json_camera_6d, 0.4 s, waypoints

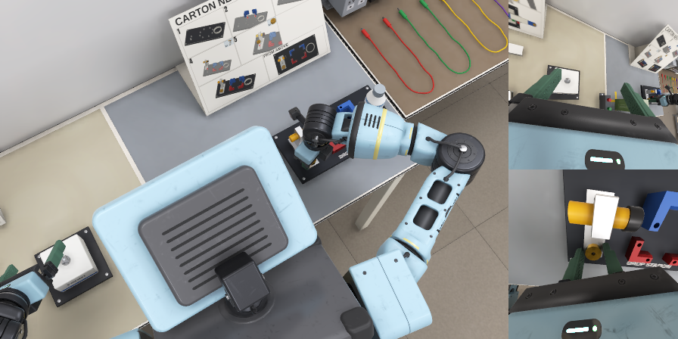R 152 -28 1412, 0 38 93, 64 -71 29, 35. L -436 179 1054, -3 -47 88, 87 -44 -20, 110. Base. Camera 1331, 0 -38 -93
{"right": {"position": [0.152, -0.028, 1.412], "rotation": [-0.768, -0.592, 0.243, 0.640, -0.712, 0.289], "gripper": 0.035}, "left": {"position": [-0.436, 0.179, 1.054], "rotation": [-0.484, -0.767, -0.422, 0.874, -0.440, -0.205], "gripper": 0.110}, "base": [0.000, 0.000, 0.000]}

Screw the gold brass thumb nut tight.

{"right": {"position": [0.152, -0.028, 1.412], "rotation": [-0.768, -0.592, 0.243, 0.640, -0.712, 0.288], "gripper": 0.001}, "left": {"position": [-0.436, 0.179, 1.054], "rotation": [-0.485, -0.766, -0.422, 0.874, -0.440, -0.205], "gripper": 0.110}, "base": [0.000, 0.000, 0.000]}
